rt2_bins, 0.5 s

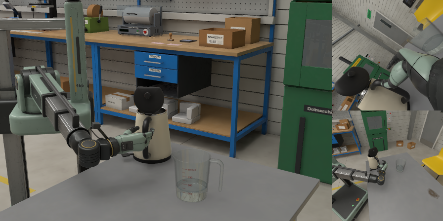R 518 410 175, -87 48 6, 49 87 0, 25, tips 15 19 125, 15 74 125, 6 43 75, -10 40 66. Camera 1891 243 662, -94 17 -29, 18 98 0

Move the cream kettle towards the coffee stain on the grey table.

0 128 128 121 127 128 127 189 128 128 128 128 128 128 128 128 128 128 128 128
